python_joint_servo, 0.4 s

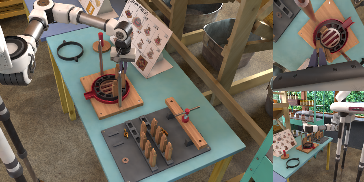R joints -65 94 92 113 87 87 72, 693 65 154, 0 -1 -100, -87 50 0, 6. Torso joints 682. Base. Camera 276 -909 1135, 31 61 -73, 91 -42 3
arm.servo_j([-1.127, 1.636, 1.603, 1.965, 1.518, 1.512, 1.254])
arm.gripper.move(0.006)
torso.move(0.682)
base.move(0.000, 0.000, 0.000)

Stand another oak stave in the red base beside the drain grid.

arm.servo_j([-1.120, 1.605, 1.632, 1.959, 1.554, 1.502, 1.252])
arm.gripper.move(0.000)
torso.move(0.681)
